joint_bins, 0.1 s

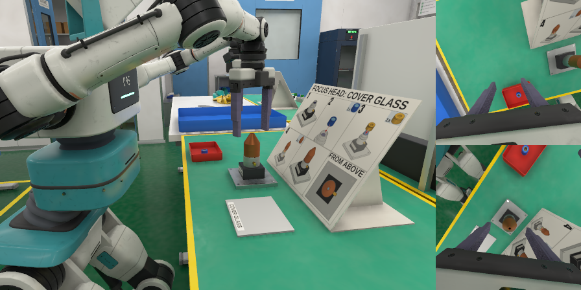R joints 116 -9 -102 62 -60 89 120, 455 98 954, 1 0 -100, 79 61 0, 100. L joints 110 63 -88 97 102 -109 36, 437 361 978, 0 0 -100, 0 -100 0, 70. Torso joints 257. Base. Camera 361 -658 1139, 0 96 -29, 100 0 -1

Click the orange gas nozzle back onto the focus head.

135 134 132 136 132 133 131 199 128 128 128 128 128 128 128 140 128 128 128 128
